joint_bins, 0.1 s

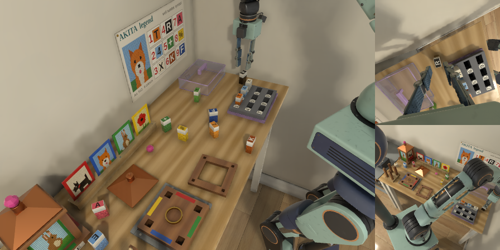R joints 2 48 -8 86 8 46 60, 592 -69 103, 0 0 -100, -95 -30 0, 36. Torso joints 406. Base. Camera -118 617 642, 65 -35 -68, -53 -85 -6

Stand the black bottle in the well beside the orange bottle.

129 130 128 129 128 125 127 67 128 128 128 128
